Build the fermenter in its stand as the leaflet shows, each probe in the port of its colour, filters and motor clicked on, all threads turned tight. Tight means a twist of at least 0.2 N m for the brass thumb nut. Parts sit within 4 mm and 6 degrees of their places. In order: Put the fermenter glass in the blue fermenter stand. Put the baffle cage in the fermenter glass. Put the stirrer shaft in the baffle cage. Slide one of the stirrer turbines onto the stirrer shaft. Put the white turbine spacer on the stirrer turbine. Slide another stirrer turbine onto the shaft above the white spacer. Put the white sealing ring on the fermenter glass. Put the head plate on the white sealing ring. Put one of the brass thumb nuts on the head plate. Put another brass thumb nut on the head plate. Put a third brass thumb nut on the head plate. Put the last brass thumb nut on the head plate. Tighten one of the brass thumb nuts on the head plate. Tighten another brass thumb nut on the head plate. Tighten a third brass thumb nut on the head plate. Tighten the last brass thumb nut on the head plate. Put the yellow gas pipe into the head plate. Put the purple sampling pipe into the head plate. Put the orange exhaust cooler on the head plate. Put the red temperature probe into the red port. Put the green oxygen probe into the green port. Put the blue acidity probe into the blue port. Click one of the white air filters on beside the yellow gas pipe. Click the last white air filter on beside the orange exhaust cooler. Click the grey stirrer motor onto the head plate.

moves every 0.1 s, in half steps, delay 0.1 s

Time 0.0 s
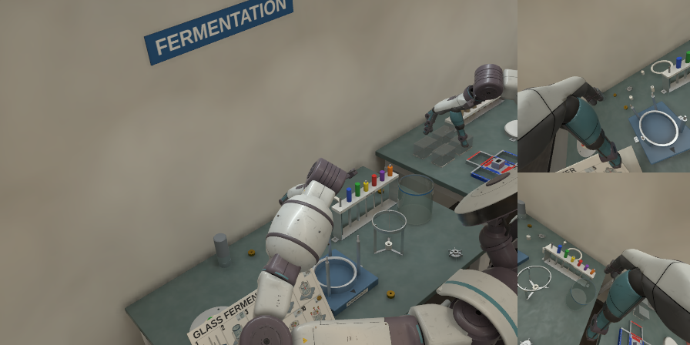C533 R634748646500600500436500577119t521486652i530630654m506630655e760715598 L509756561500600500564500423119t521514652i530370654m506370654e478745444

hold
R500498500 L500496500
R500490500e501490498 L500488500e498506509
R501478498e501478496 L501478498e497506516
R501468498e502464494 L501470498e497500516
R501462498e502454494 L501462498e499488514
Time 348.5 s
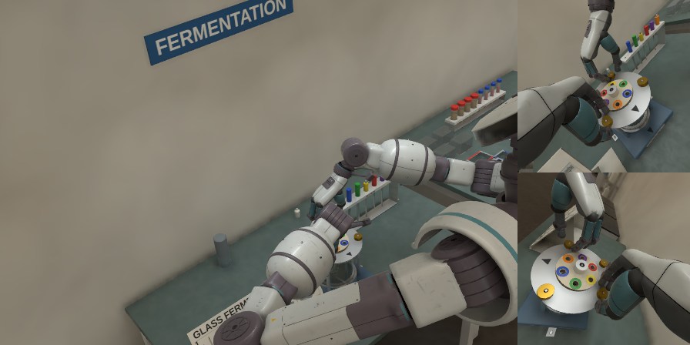C533 R528793603500600500407500462032t521532653i534584654m509584654e659766604 L523792562500600500531500405030t522467653i534416655m509416654e470737438

hold
hold
R498502499t500502500i500497500m500497500
R498504499500502500500t500506500i500494500m500494500
Rt500509500i500491500m500491500
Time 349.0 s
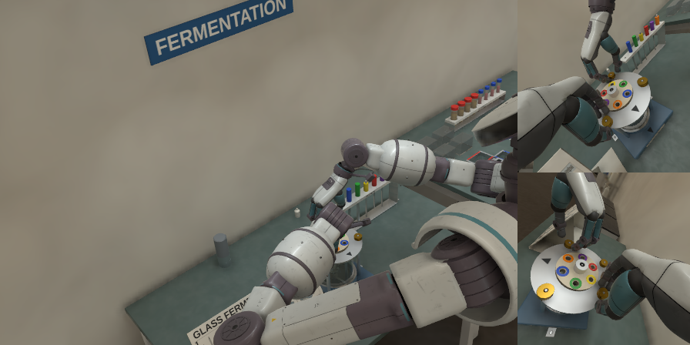C533 R528794603500600500407500463027t521534653i534581654m509581654e659766603 L523791562500600500531500405030t522467653i534416655m509416654e470737438

R500500500500504500500t500510500i500490500m500490500
R500498500500512500500t500505501i500495500m500501500
R502500501500522500500t501514495i499494497m499493496
R502500501502528501500t504531487i497487494m499485492
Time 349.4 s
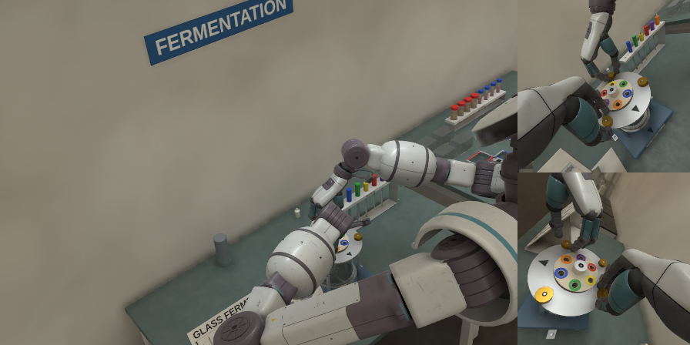C533 R528794603500600500404500470018t521538654i534576655m509578655e660767603 L523792562500600500531500405030t522467653i534416655m509416654e470737438

R500500500502530501500t505535485i497484493m499482492
R500498500500532500500t505528489i497486495m499484493
R500498500500532500500t506532487i497484494m499482492
R499498502500532500500t508536484i496482493m499480491
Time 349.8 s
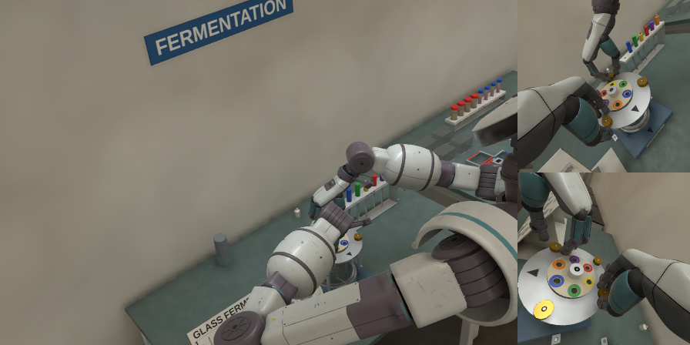C533 R528794603500600500400500492015t519540652i534575654m509577654e663769601 L523791562500600500531500405030t522467653i534416655m509416654e470737438

R499498502502530501500t509540481i496481492m498478489
R499498502503524500500
R499498502501516498500t511540481
R498498503500512500500t513539481
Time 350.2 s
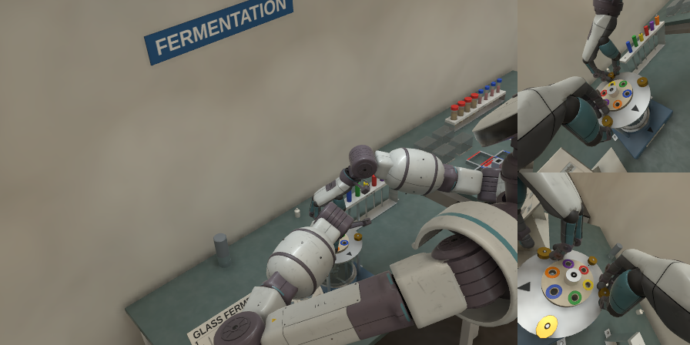C533 R528794602500600500400500508013t516542652i534573653m507578654e663771600 L523791562500600500531500405030t522467653i534416655m509416654e470737437

R499498504500512500500
R499496504500512500500
R499496504501512498500
R498498503501512498500
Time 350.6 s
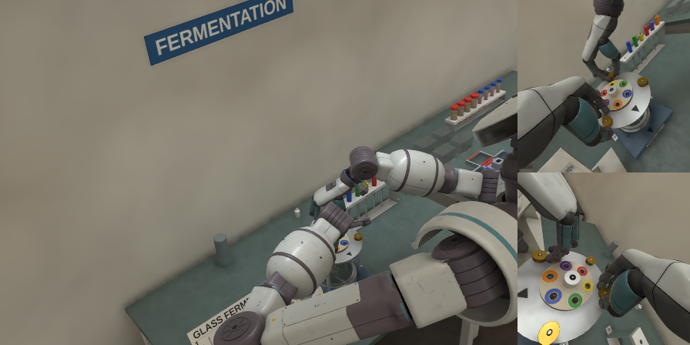C533 R528794602500600500401500515013t516542651i535573653m506578654e663772599 L523791562500600500531500405030t522467653i534416655m509416654e470737438

R498498503500512500500t515539481m501477489
R499496504500512500500
R499498504500512500500
R499498504501512498500
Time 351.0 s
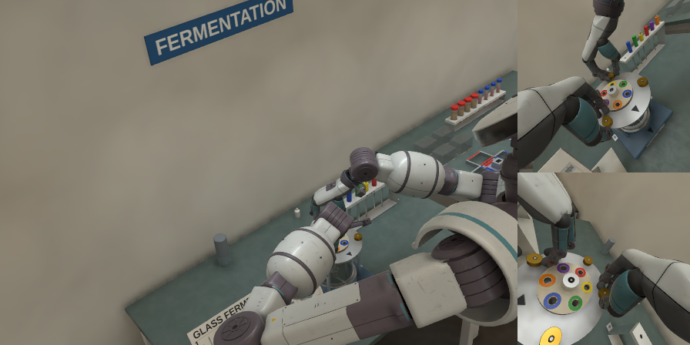C533 R528794602500600500402500522014t516541651i535573653m508577654e663773598 L523791562500600500531500405030t522467653i534416655m509416654e470737438

R499498502501512498500t516540481i495481492
hold
Rt516540481i495479491m499481490
R500498500500502500500
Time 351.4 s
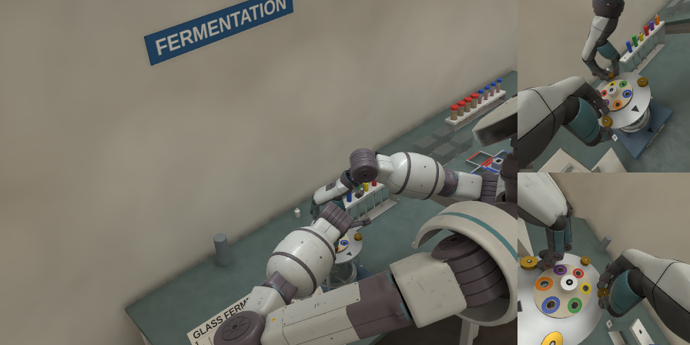C533 R528794603500600500404500527013t517541652i534575654m507575653e662774597 L523791562500600500531500405030t522467653i534416655m509416654e470737438

hold
hold
R498496499501510498500
R497494500501518498500t517540480m501482491
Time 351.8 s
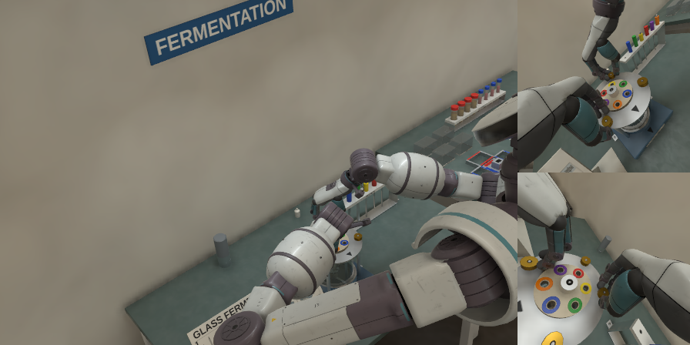C533 R528794603500600500404500529013t516541651i534575654m506574653e662774597 L523792562500600500531500405030t522467653i534416655m509416654e470737438

R497494500500522500500
R498494499500520500500
R498494499502514501500
Rt519540480i495478490
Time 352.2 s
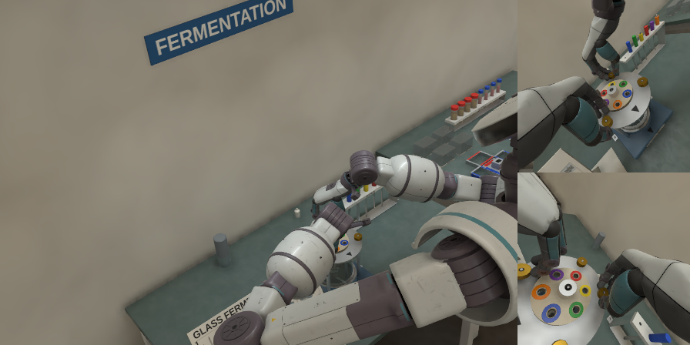C533 R528794603500600500408500539013t516541651i534575654m507574653e661776596 L523791562500600500531500405030t522467653i534416655m509416654e470737438

L501500498
hold
Rt515531488i497482493m500486494
R500496500t505511497i499494498m500495498
R500498500t499500500i501500500m500501500
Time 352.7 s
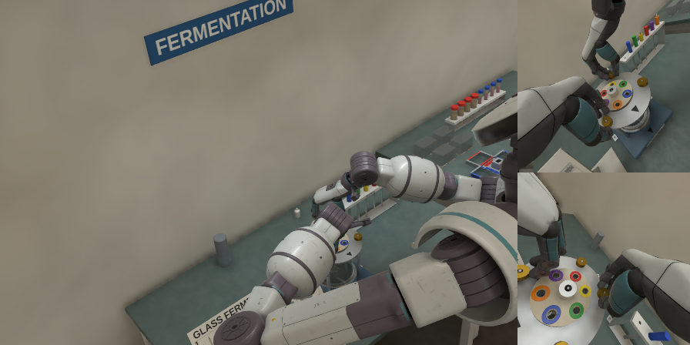C533 R528794603500600500408499540014t517541652i534575654m507575653e661776596 L523791562500600500531500405030t522467653i534416655m509416654e470737438

Rt500500499i500501500
Rt500500499
Rt501500500i499501500m500500499
Rt501498500i499503500m500503500
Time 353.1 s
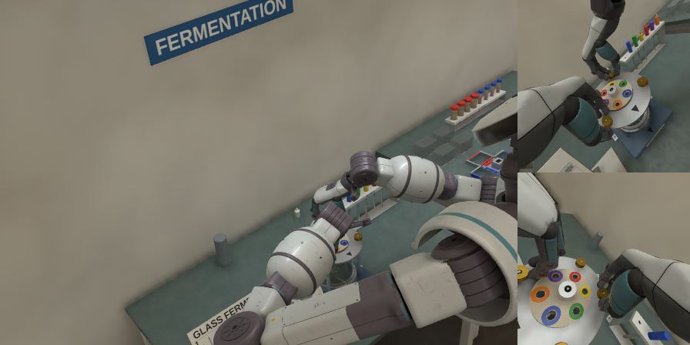C533 R528794603500600500409499541018t516538651i535577654m507576654e661776596 L523792562500600500531500405030t522467653i534416655m509416654e470737437

Rt503493501i499507500m501507500
Rt505493501i499507500m501508501
Rt504496501m501505501
Rt502500501i500500501m501500501
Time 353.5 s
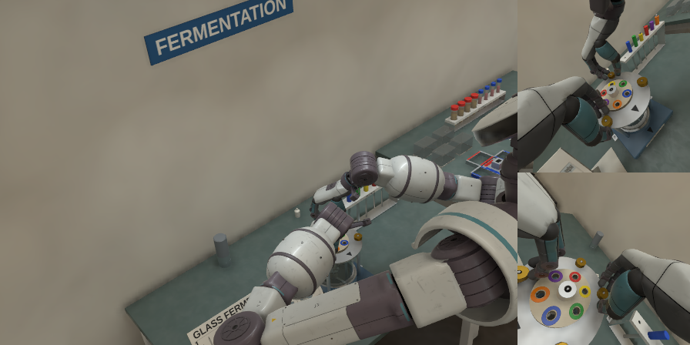C533 R528794603500600500409499541032t520532653i533584654m508584654e661776595 L523792562500600500531500405030t522467653i534416655m509416654e470738438

hold
Rm501499500
R500496500t501500500e502494507
R500480500m500501500
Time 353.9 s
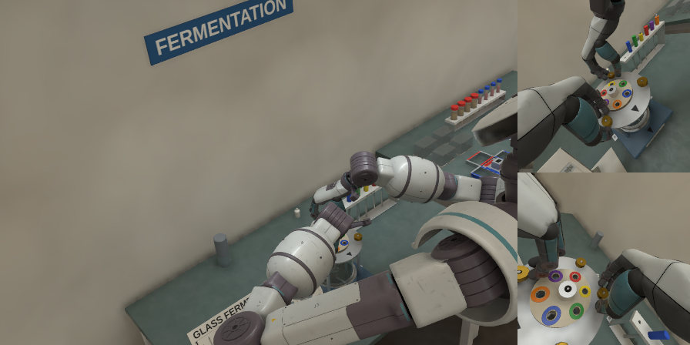C533 R528794603500600500409500541030t521533653i533584655m509583655e661776596 L523792562500600500531500405030t522467653i534416655m509416654e470738438

R501460498500498500500
R504448495500490500500
R509448492500480500500
R512460491500470500500
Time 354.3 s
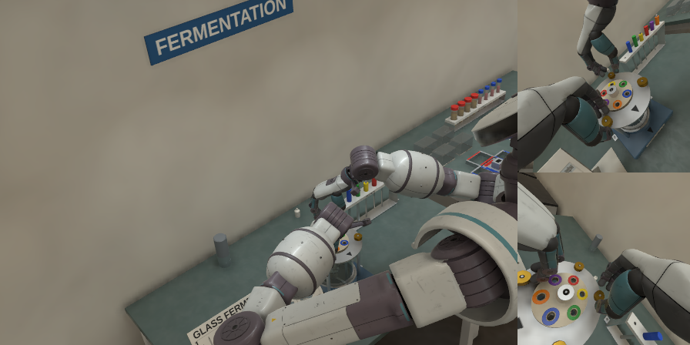C533 R528786602500600501407499536031t521532653i533584655m509584655e661772599 L523791562500600500531500405030t522467653i534416655m509416654e470738438

R515468491500464500500
R516476489498462499500
R514476488498460499500
R514476488498460499500
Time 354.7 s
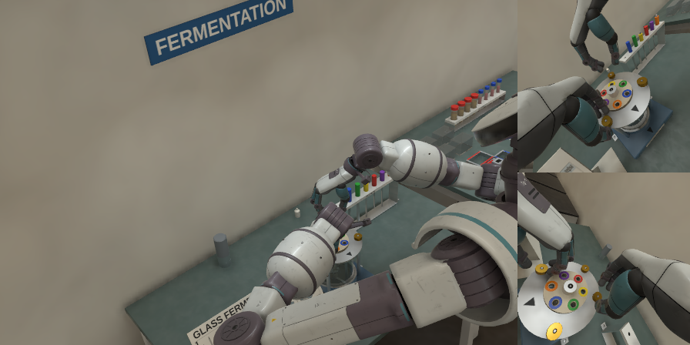C533 R531780600500600501401500512031t521532653i533584655m509584655e663767603 L523792562500600500531500405030t522467653i534416655m509416654e470738438

R514476488498460499500
R515478487497462500500
R517478488499462502500
R519482485500460500500
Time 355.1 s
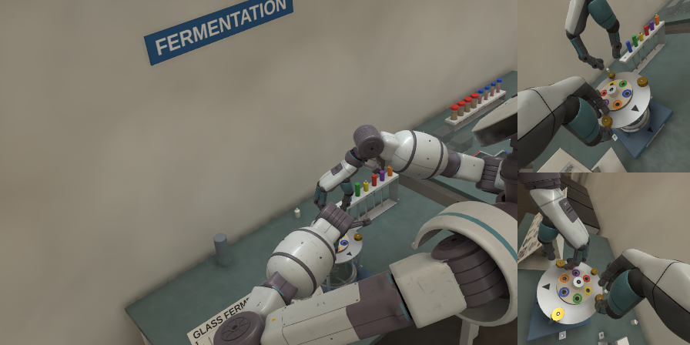C533 R534775597499600500401499484031t521532653i533584655m509584655e665763606 L523792562500600500531500405030t522467653i534416655m509416654e470738438

R521486483498460499500
R522492481498460499500
R521498483498462499500
R521504483498462499500
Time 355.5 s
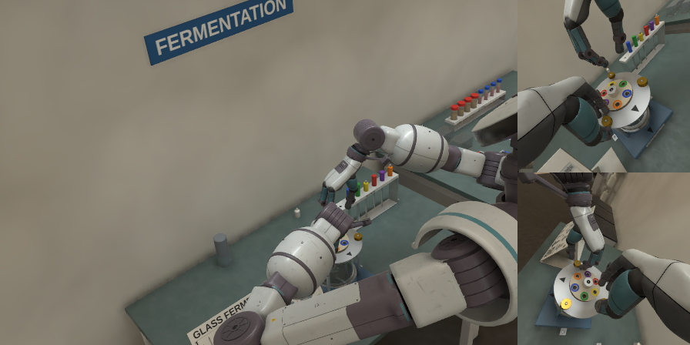C533 R539772593499600501410499457031t521532653i533584655m509584655e665761607 L523792562500600500531500405030t522467653i534416655m509416654e470738438

R519512482498462499500 L500496500
R519518482498460499500 L500482500
R517520485500460497500 L498464503500498500500
R515522487501462498500 L488454526500494500500
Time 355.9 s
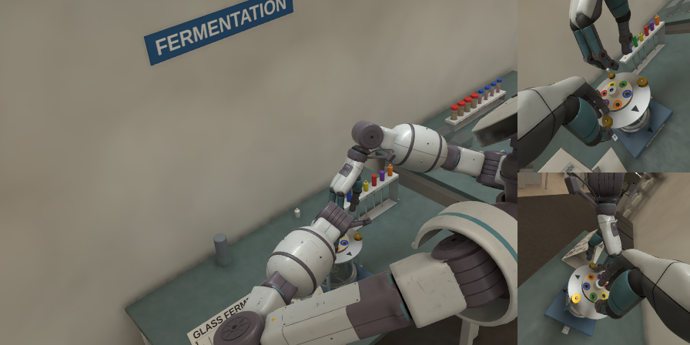C533 R543775590499600500425499434031t521532653i533584655m509584655e664761607 L523789562500600500531500405030t522467653i534416655m509416654e469736438

R514524488500462500500 L475458549498488499500e495486549
R516526489498462499500 L464472573498480499500e500494568
R515524491498460499500 L457486585500476500500e507504576
R513524490500460497500 L459500582500478500500e511510571
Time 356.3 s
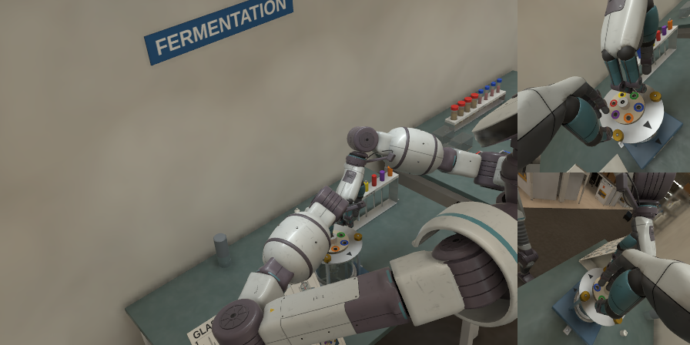C533 R546780587499600500446500416031t521532653i533584655m509584655e662761607 L518782573501600500541499409030t522467653i534416655m509417654e469735450

R511526489501462498500 L466510567502482501500e510512559
R509522489501466498500 L476516547502486501500
R509520492500470500500 L484520531502492501500
R506518495500478500500 L490524520
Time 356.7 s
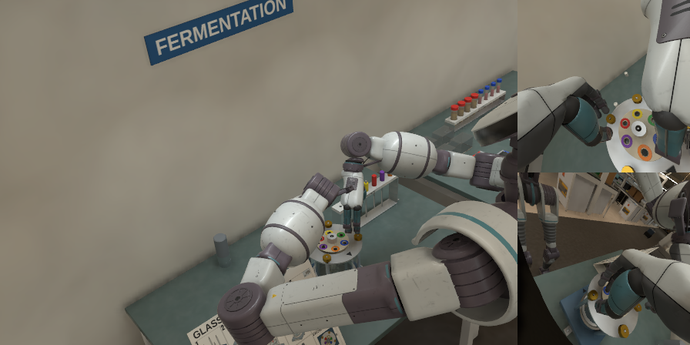C533 R548785585500600500470500405031t521532653i533584655m509584655e658761607 L511784586501600499551499414030t522467653i534416655m509416654e471738460

R505520496500486500500 L492526514
R504524495 L495530509
R504528495 L498530506
R504528495 L500528503
